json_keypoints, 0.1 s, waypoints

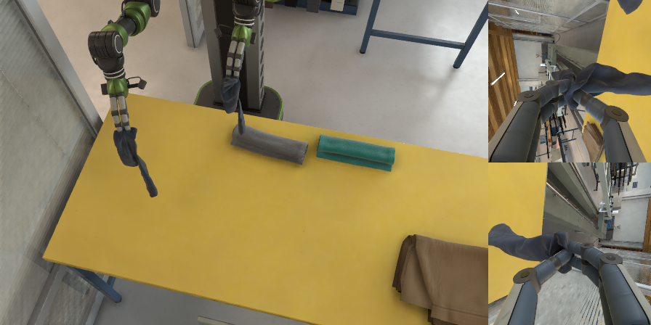R 703 -102 1197, 82 35 -46, 43 18 89, 0, tips 0 -7 145, 12 6 147, -12 6 147. L 479 171 1242, 95 0 -31, -31 0 -95, 0, tips 0 10 145, 12 -5 147, -12 -5 147. Base. Camera 1323 444 2328, -45 -14 -88, -24 97 -3
{"right": {"points": [605.0, -143.6, 1252.0, 698.7, -103.6, 1187.9, 707.2, -100.1, 1205.6], "thumb": [0.0, -7.0, 145.1], "index": [11.5, 6.0, 147.1], "middle": [-11.5, 5.7, 146.5]}, "left": {"points": [365.3, 170.7, 1279.1, 476.2, 170.6, 1232.2, 482.5, 170.6, 1251.2], "thumb": [0.0, 9.8, 145.3], "index": [11.5, -5.3, 146.9], "middle": [-11.5, -5.4, 147.0]}, "base": [0.0, 0.0, 0.000]}

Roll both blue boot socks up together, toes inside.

{"right": {"points": [613.8, -145.7, 1228.5, 701.5, -97.8, 1161.3, 710.1, -93.1, 1178.8], "thumb": [0.0, 9.0, 137.1], "index": [11.5, -8.0, 140.6], "middle": [-11.5, -6.2, 141.2]}, "left": {"points": [364.7, 170.4, 1279.6, 475.5, 170.6, 1232.5, 481.8, 170.9, 1251.5], "thumb": [0.0, -7.0, 137.3], "index": [11.5, 8.0, 140.4], "middle": [-11.5, 8.2, 140.6]}, "base": [-0.2, 0.0, 0.000]}
